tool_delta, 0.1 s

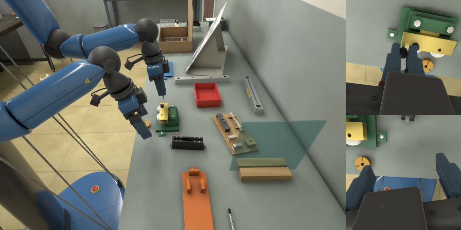R -105 425 482, 30 95 9, 21 2 -98, 94. L -57 427 664, 14 99 1, 1 1 -100, 12. Base. Camera 538, -2 64 77, 100 4 0

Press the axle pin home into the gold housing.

R502532482501512493500 L498543499499492500488 B500500500
